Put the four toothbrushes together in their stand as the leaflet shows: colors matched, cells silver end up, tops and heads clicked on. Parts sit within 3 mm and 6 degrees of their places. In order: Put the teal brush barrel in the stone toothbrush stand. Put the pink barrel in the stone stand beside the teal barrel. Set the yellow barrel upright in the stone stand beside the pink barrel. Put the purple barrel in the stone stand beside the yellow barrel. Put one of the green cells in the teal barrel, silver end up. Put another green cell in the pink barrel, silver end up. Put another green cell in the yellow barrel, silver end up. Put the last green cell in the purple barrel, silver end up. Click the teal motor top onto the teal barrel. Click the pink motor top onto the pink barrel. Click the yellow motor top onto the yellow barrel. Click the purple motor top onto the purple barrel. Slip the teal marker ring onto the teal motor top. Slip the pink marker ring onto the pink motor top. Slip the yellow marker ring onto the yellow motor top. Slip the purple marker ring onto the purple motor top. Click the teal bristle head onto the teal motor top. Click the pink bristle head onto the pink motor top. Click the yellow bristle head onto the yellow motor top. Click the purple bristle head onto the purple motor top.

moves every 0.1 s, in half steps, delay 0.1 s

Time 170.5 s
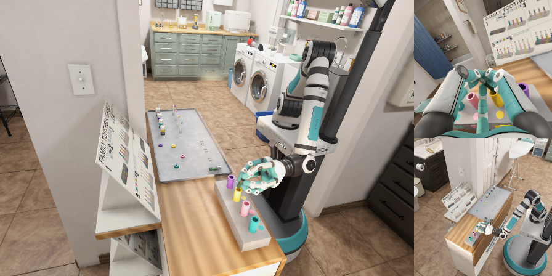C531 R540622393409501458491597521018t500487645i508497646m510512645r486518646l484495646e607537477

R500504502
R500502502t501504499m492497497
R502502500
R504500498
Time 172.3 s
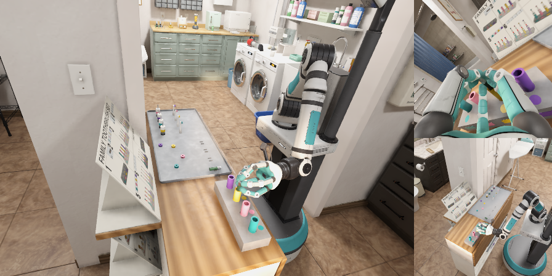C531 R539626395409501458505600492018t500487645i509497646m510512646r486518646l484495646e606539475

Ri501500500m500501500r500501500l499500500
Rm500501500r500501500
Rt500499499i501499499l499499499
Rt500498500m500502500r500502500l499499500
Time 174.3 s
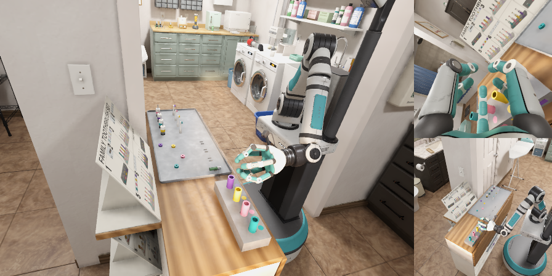C531 R538617405404513477520593468042t500471647i528491646m517523647r483524646l473491647e609532486

R488506533466536472500
R488504531466536472500
R488504531464536472500
R490506529464536474500
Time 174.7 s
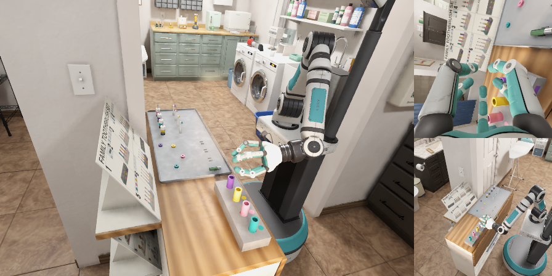C531 R535619412405531498526575439042t500471647i528491646m517523647r483524646l473491647e608531488

R490504527467538476500
R488504527467538476500
R490504527465538476500
R490502527465540478500
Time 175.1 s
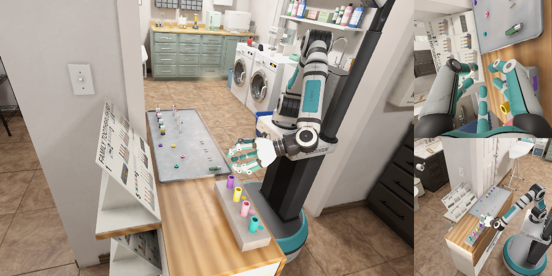C531 R533621418415550513518551416042t500471647i528491646m517523647r483524646l473491647e606530491

R490502527467540478500
R489504525467540478500
R488504527467540478500
R488504527469542480500
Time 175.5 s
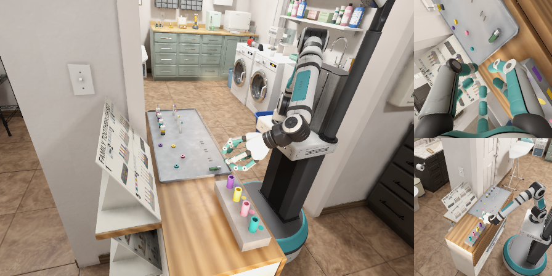C531 R531623424430569521496526403042t500471647i528491646m517523647r483524646l473491647e604529494

R490504527469542480500
R490504527469542480500
R488504529469544480500
R488506529471544482500
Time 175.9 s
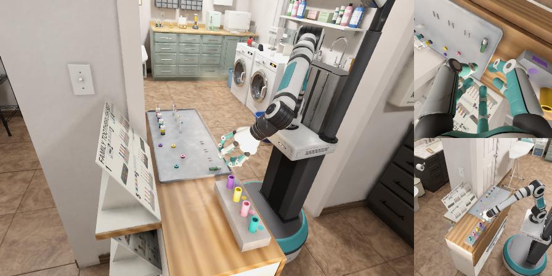C531 R529625429450584522467505406042t500471647i528491646m517523647r483524646l473491647e601528498

R488508529473544482500
R490508531473546482500
R488510531473546482500
R488514533475546479500
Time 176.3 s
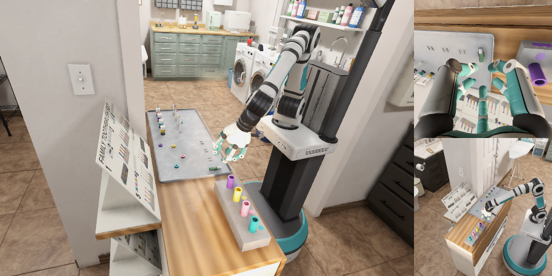C531 R526628436472595516433493426042t500471647i528491646m517523647r483524646l473491647e597527502

R488518531477546479500
R490522531477548479500
R492530527481544481500
R493536518485536483500
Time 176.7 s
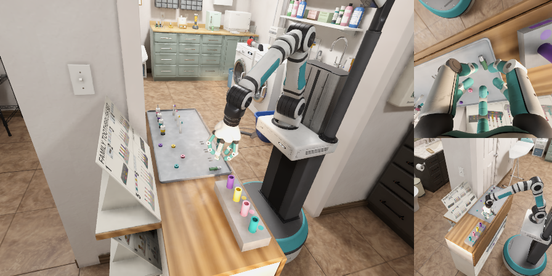C531 R524633442492600505410495456042t500471647i528491646m517523647r483524646l473491647e593527505

R497534510491524487500
R500522508
R502508504
hold
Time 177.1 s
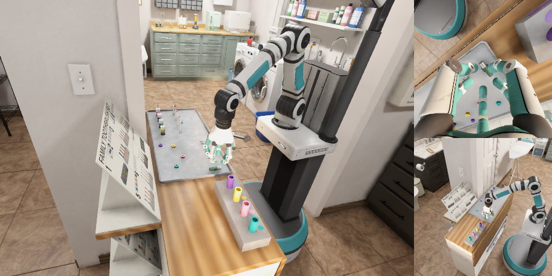C531 R523639443500600500405500470042t500471647i528491646m517523647r483524646l473491647e590528504

R500500502
hold
hold
hold
